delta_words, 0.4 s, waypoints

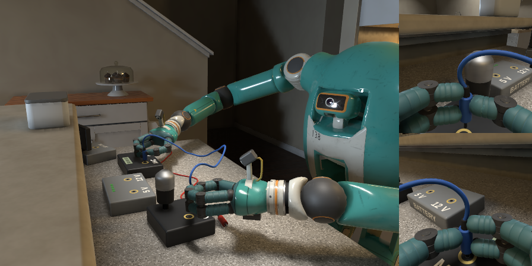R -153 277 869, -38 20 -90, -92 3 40, 4, tips 0 -11 130, 12 9 132, -12 12 131. L -20 258 568, -95 9 30, 30 4 95, 4, tips 0 12 129, 12 -9 131, -12 -10 131. Base. Camera 1250, 0 24 97, 100 0 0

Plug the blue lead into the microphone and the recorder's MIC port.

R right 1 down 23 away 1 tipaway 0 close 4t500518487i500483489m500485491 L right 0 close 4t500482488i500514491m500516491 B500500500
